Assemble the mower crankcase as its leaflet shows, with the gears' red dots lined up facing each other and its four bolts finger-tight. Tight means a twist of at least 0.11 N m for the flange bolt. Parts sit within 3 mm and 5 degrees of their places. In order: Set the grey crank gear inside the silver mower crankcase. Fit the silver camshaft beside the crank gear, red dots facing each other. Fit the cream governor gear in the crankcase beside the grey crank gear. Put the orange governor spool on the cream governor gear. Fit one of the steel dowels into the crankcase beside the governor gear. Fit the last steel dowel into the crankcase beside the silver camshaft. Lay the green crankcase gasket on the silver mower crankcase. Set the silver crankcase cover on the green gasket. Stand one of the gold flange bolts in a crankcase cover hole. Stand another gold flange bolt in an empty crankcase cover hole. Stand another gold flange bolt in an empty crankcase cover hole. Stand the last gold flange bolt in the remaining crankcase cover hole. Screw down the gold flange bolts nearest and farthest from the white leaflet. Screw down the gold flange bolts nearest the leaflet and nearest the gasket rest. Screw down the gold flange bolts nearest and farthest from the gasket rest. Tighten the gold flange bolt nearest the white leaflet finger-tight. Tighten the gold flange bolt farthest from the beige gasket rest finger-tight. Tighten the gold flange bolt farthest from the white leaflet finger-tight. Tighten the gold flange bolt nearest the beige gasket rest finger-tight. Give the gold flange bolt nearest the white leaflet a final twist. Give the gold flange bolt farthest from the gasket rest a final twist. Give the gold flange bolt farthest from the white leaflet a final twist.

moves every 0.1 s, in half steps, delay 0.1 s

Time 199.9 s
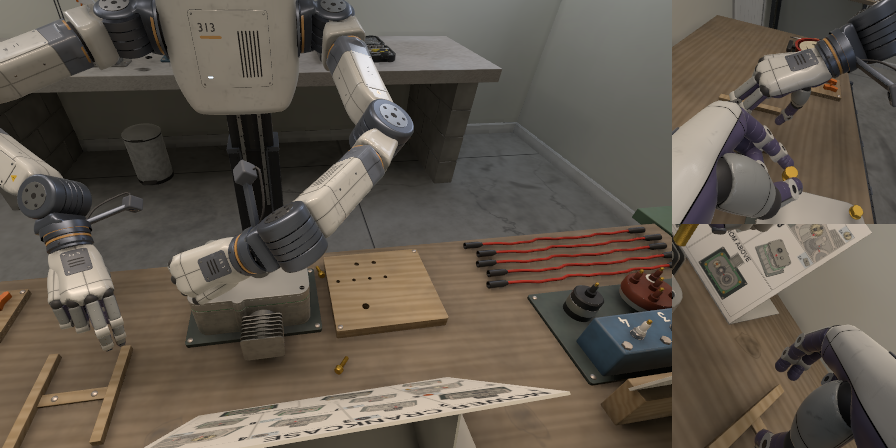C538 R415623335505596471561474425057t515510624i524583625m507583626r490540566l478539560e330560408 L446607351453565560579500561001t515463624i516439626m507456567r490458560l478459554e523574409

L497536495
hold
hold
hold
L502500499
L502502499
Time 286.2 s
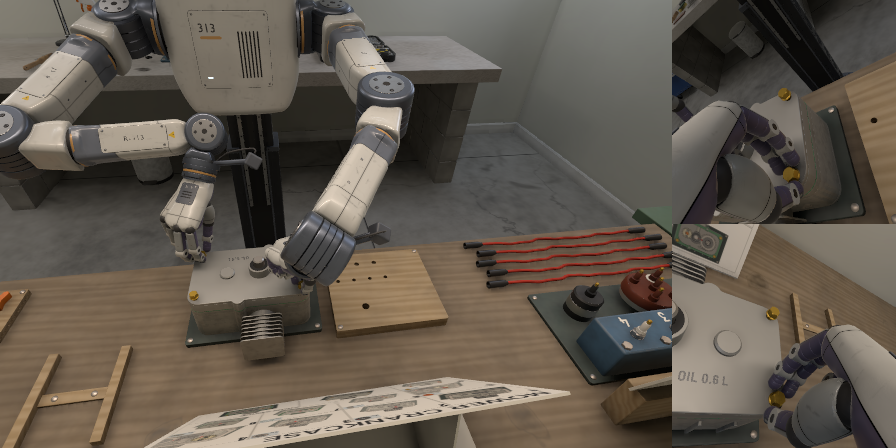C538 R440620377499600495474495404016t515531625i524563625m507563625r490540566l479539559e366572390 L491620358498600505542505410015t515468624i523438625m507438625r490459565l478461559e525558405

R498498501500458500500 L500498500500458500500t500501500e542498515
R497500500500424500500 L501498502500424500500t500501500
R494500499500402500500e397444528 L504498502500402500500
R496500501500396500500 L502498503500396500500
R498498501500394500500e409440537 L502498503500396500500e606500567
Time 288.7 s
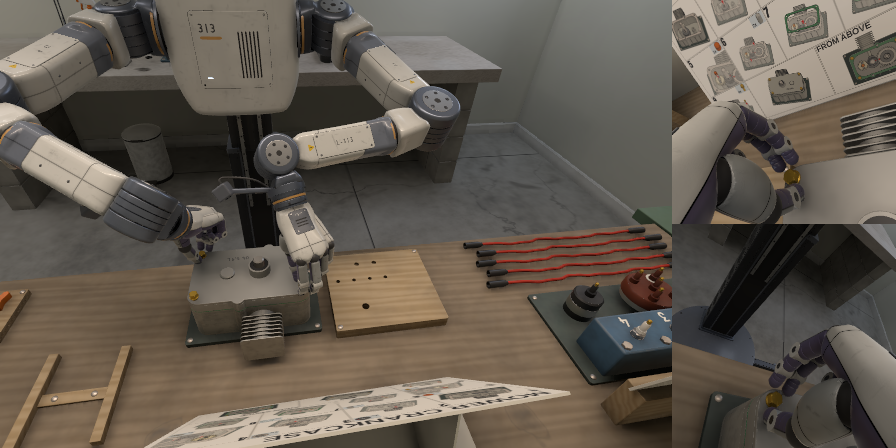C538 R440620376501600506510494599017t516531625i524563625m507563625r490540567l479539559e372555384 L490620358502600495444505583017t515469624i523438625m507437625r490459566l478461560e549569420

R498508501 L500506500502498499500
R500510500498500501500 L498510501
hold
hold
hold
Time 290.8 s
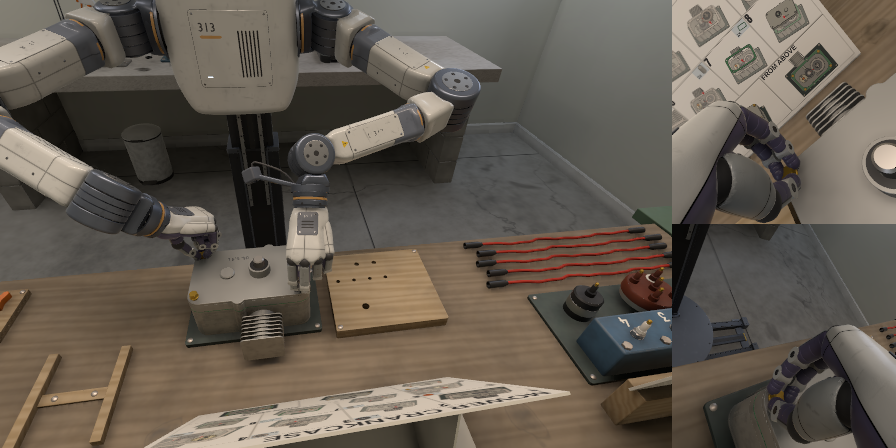C538 R439621376503600503576496565000t515541623i523555624m505555624r490541558l478541553e352554391 L490621359500600495516505599000t516460622i523443624m506446623r490459558l478460553e564560431

R501508504502586499500 L502508496501588502500e525452514
R502508503502578499500r500501499l500501499 L502506496500578503500r499499499l500499499e510454500
R504508502499570498500e468466517 L503504493498570501500i500501500l500499499
R503508500499564498500r499501499e478456511 L501506492500562500500r500498499
R504506499502560499500r499501499e492456503 L500506493500558500500
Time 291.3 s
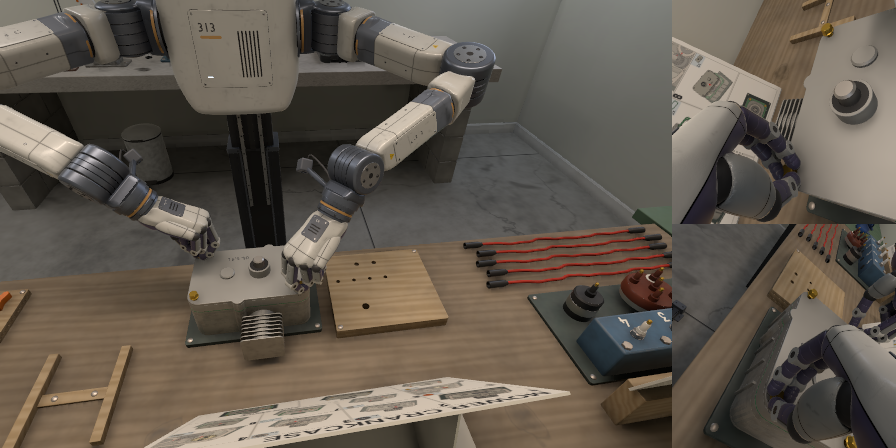C538 R439621377504600499600496505000t516541623i523555624m505554623r490542556l478542551e341546397 L491621359497600497573504568000t517459622i524444624m505446623r490458556l477458551e567551432

R503506500502558499500 L500506493501556502500t499497500
R504506499502554499500 L500506493501554502500i499501500e482524485
R504506499499552498500 L498506494500554500500m500501500
R503506500499558498500 L496506498500560500500t500496499i499502499
R502508499499572498500 L498506497500572500500i500503499
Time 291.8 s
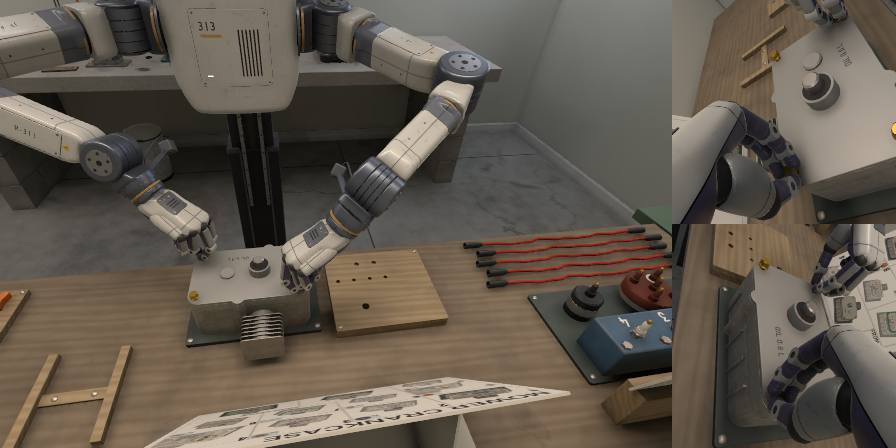C538 R439621377504600498591495458000t516541623i523554624m505554623r490543556l478542551e338547399 L491621359496600498597505526000t516459623i523444625m505447623r490457556l477458551e562556428

R503506498500584500500e513566498 L498506497500584500500i500502499m501500500e443520450
R505506497499592498500 L499506496500592500500t500497499i500501500
R505506497499598498500e561560472 L497506495502598499500m500499500
R504506495499602498500 L495506496502600499500t499499500
R504506495500602500500e597556461 L493508497502602499500t498498500r499500501l501500501e389494436
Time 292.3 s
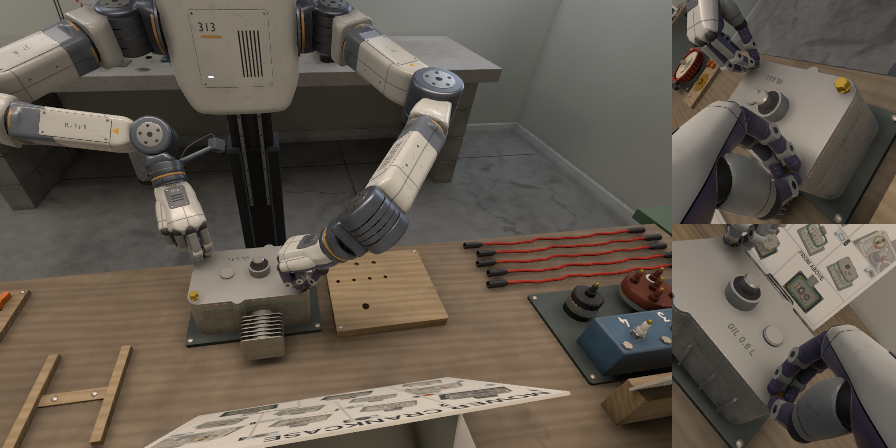C538 R440621378502600495533495406000t516542622i523555624m505554623r490543556l477542551e348562395 L491620358495600502586505449000t518459623i524445624m505447623r490457556l477458551e544559413

R504506495500602500500 L496508498502602499500t498496499i499501500m501500501e387490443
R503506493500592503500 L496506498502594499500l501500500e394492457
R501506494500558503500t499495502i500503501m501503502r500498510l501497508 L497506500500558497500m500500501r500500499
Rt499499501i500501501m501501501r500498509 Lt500497500r500500499
R498506497498506501500t500504499i500498500m500499500r500499505l501499504 Lt500499500i500501500m500498500r500501500l501501501
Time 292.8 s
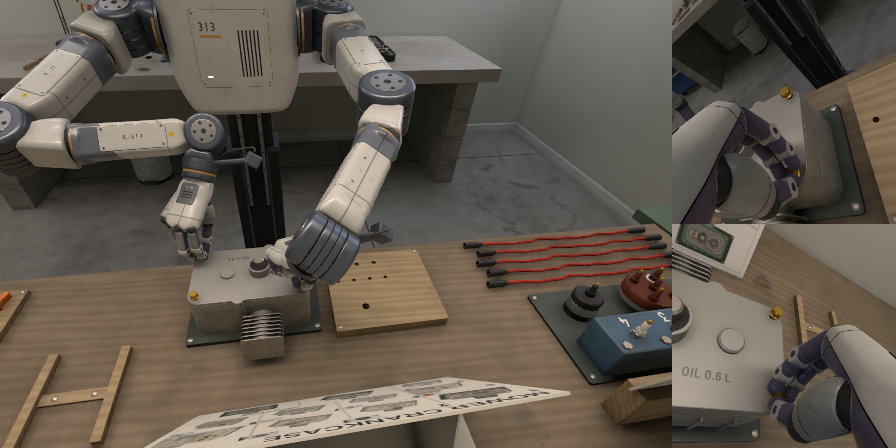C538 R440620377499600495474495404003t516539624i524558625m506555624r490541563l478539557e366571390 L491620358497600504542505409000t516460623i523444625m505447624r490457556l478458551e525557405

Rt500508498i499495499m500497499r500500497l501501498 Lt499500500i500499500r500501502l501501502
Rr500500497 Lm501499501r500501503l501501503
R499506496t500504499i499498499m500499500r500500499l501500499 L502508499t499500500m501499501r500501503
R499502496t499497500i500502500m501504501r500500502l501499502 L502504499t499503500i500497500m500496501r500501505l501501504
R501500494t499491501i500506500m501509501r500500504l501499504 L502502499t500506501i500495501m500493501r500501506l501501504
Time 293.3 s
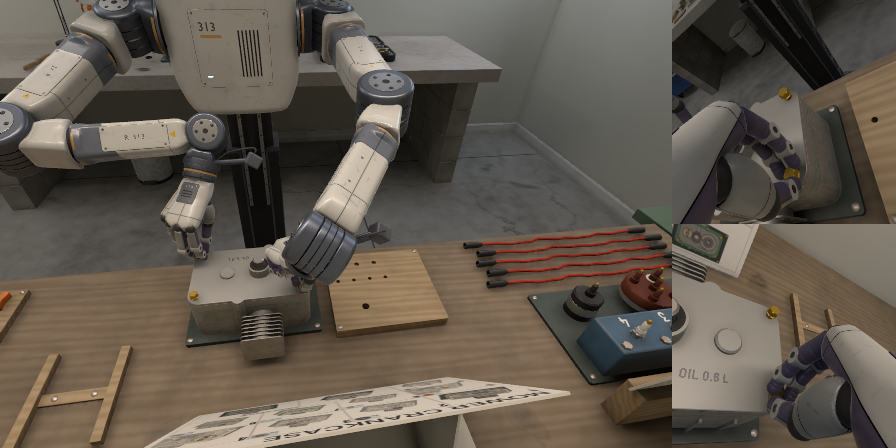C538 R440620377498600495473494404000t516541623i523556625m506554624r490541562l479539556e366571390 L491620358497600504542505409005t515463624i524442625m506444625r490459560l478460555e525557405

R501498494t499490501m501509501r500500504 L502498499t500506501m500493501r500501506l501501504
R500498497500496500500t499492501i500504500m500507501l500500502 L502496499502496499500l501501503
R500498500500490500500 L502496499500490500500t500502500i500499500m500498500
R500498500500464500500m500501500 L502498499500466500500l500500501
R500498500500430500500 L501500502500432500500e574504529
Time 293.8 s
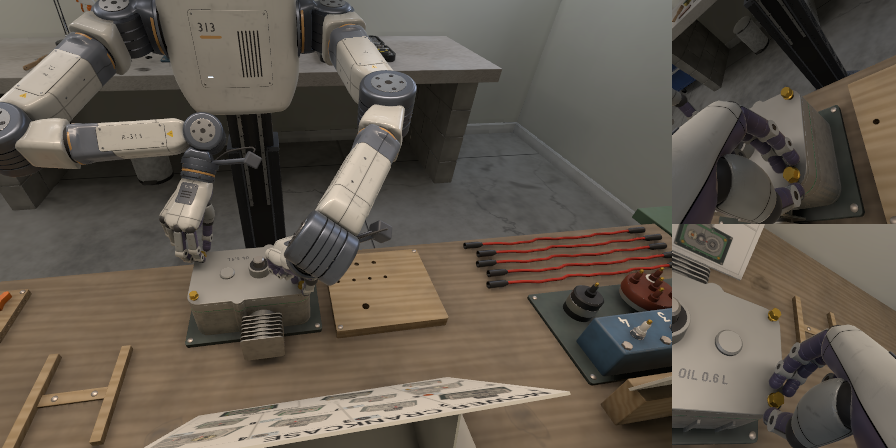C538 R440620377499600495483495402017t515531624i524562625m506563625r490540566l479539560e363570391 L491620358497600504550505414016t515469624i524438626m506437625r490460566l479461559e528557406

R497500500500406500500 L504500502500406500500
R497500502500398500500e395446535 L502498503500396500500
R497500502500396497500 L502498503498394501500e611500568
R497498500500396497500 L502498503498396501500
R496498498502400499500e447438525 L501498502500400503500
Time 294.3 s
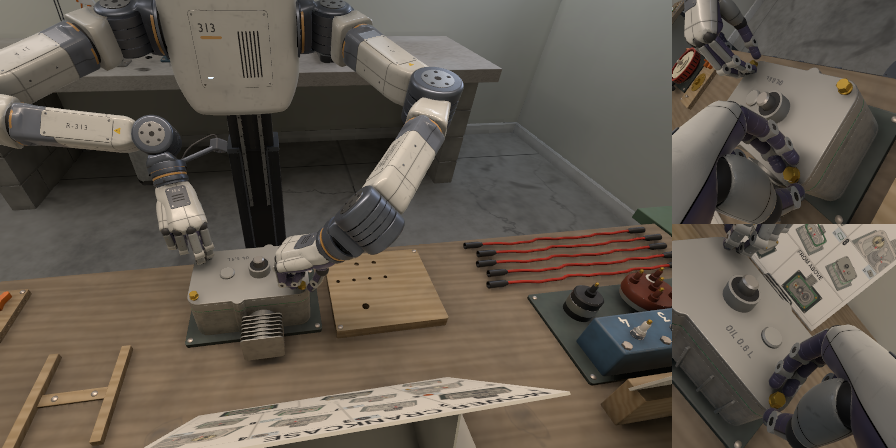C538 R440620377502600496563496423018t515530624i524563625m507563625r490540566l479539560e341557398 L491620358496600501598504482017t515469624i524438626m506437625r490460566l479461560e553558420

R499498498502408499500 L498500501500410503500
R499498498500418497500e500420493 L498500501498418501500e552470546
R500498497500432497500 L501500502498430501500e536460531
R498496494500442497500 L500498500498442501500
R499500496502450499500e516476489 L498500501498448501500e509480506
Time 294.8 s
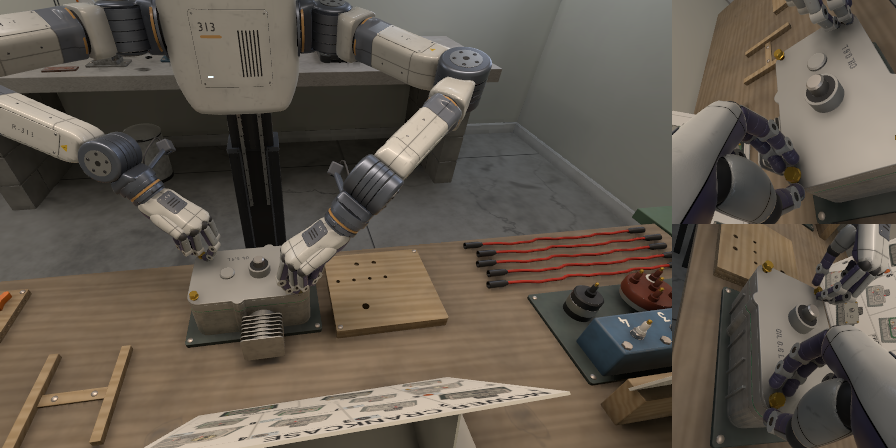C538 R440620377504600499598496479018t515530624i524563625m507563625r490540566l479539560e341539397 L491620358496600498588504547017t515469624i524438626m506437625r490460566l479461560e565550429

R499500496499450498500e502522496 L498500501500450500500e507462503
R502500499500446500500e500560500 L497500502500448500500e505476504
R499500498502444499500e504570499 L497498502500446500500e509508513
R500500500502442499500 L498502504500442500500e506552515
R502500499500436500500 L502502499500436500500e501572516
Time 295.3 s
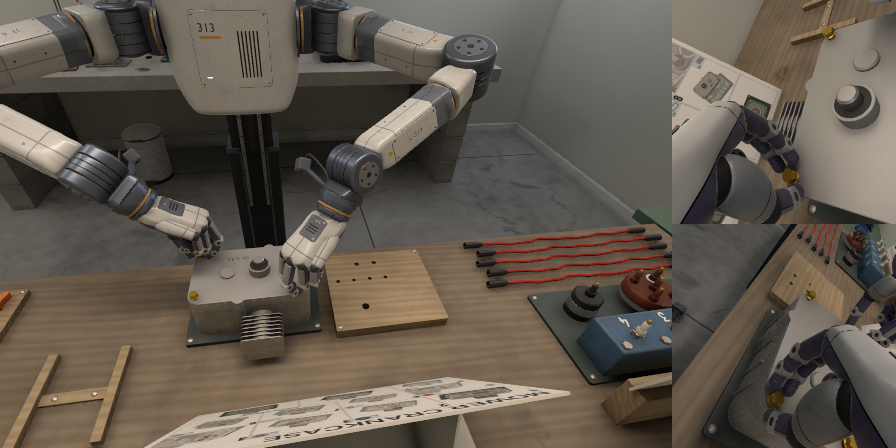C538 R439620376505600501597495525018t515530624i524563625m507563625r490540566l479539560e342550396 L490620359498600497558504581017t515469624i524438626m506437625r490460566l479461560e567551432

R503500498500422500500 L500500497498420501500
R503502498500408500500 L499502498498406501500
R502500496500400500500 L498498497499400498500
R500500497500396500500e596504459 L496500498499396498500
R500502497500396500500 L496500498499396498500e423532439
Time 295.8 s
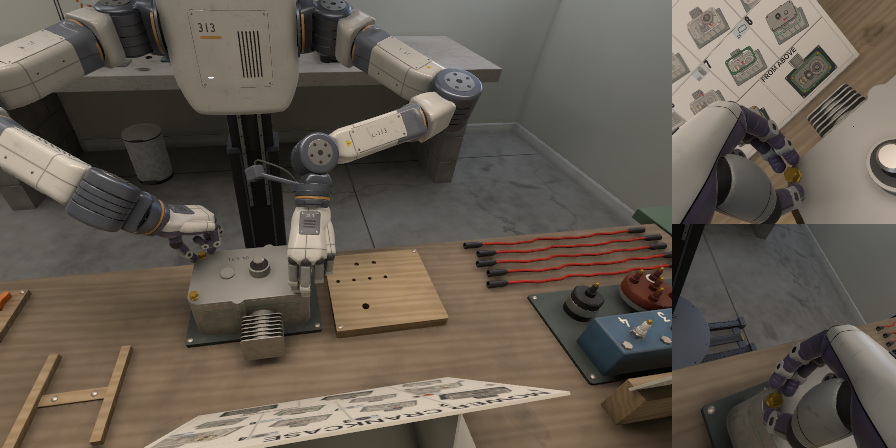C538 R440620376504600505550494586018t515530624i524563625m507563625r490540566l479539560e360555388 L491620359500600495483505598017t515469624i524438626m506437625r490460566l479461560e559565427

R503500498498408501500 L497502500500406497500e424516441
R502502499500444503500 L499502498500444497500
R500504500 L498504501
R498508501 L500508503
R498510501t500501500 L500508503502500499500
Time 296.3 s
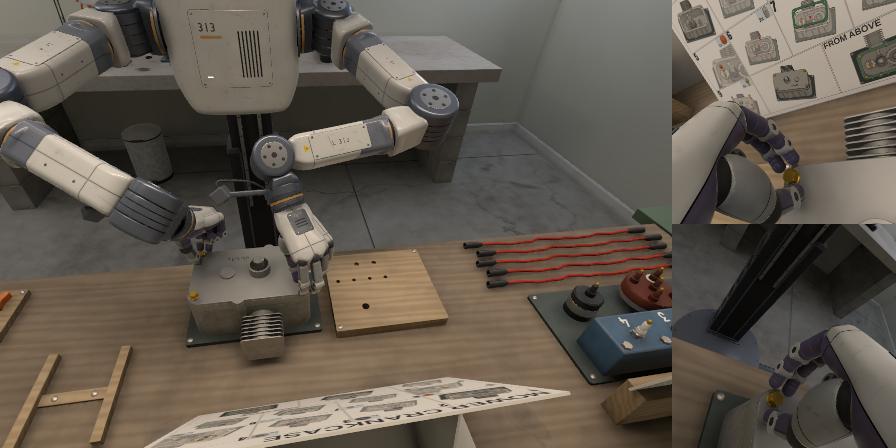C538 R440620376501600506510494599018t515530624i524563625m507563625r490540566l478539560e373554384 L490620359503600495443506582016t515469624i524438626m506437625r490460567l478461560e549567420

L500508500
hold
hold
hold
hold
hold
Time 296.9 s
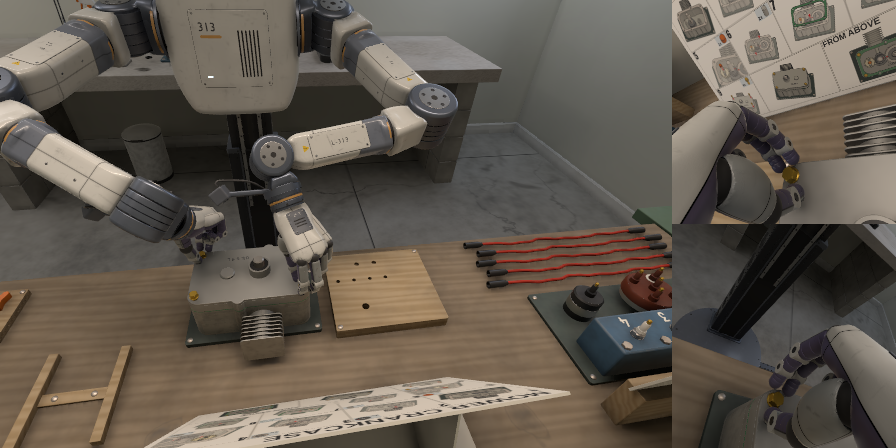C538 R440620376501600505510495599017t515531624i524563625m507563625r490540566l478539560e372554384 L490620359503600496443505582017t515469624i524438626m506437625r490460567l478461560e549567420

Rt500504500i500496500m500496500 L502506496t500496500i500506500m500505500
L502502496500502500500
R499510498500502500500t500504500i500496500m500495500 L500502497500504500500m500505500
R500510500500504500500t500501500i500501500m500499500 Lm500501499
R500508500503506500500t500504499i499498500m500498499r500500499l501500499 L502502499500504500500t500496499i499503499m500502499r500500499l501500499
R498508501503506500500t501509498i499496499m500496498r500500497l501500497 L502502499500504500500t500498500i500501500m500501500
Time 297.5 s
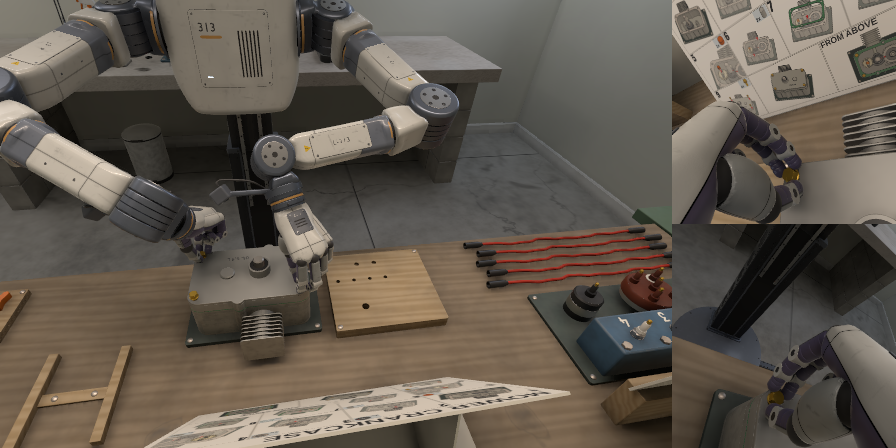C538 R440620376501600504511496599009t515535624i524560625m506559625r490540566l478539560e372554384 L490620359502600496445505583008t515465624i524443626m506442625r490460566l478461560e549567420

R500508500502506499500t501509497 L502502499500506500500t500498499i499502499
R500508500500510500500t501507498i500496499r500500497 L502504499500510500500t501494499i499503499m500503499r500499498l500500498
R498508501500518500500m500497499r500500497l501501497 L502502499500518500500t500499501i500499500m500501500r500500501l500500501
R500506503500530500500 L502502499500530500500t500498500i500502500m500501499r500500501l500500501
R500506503500556500500r500500497 L503504498500556500500t500494498i499503499m500503499r500500498l500499499e541478527
